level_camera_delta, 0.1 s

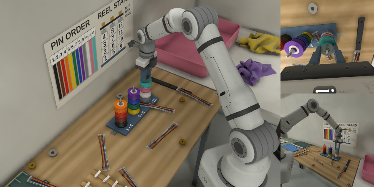R 38 966 1206, 0 100 0, 54 0 84, 34. Base. Camera 1896, 1 66 75, 100 -1 0

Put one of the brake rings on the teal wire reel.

R500504500500500500492 B500500500
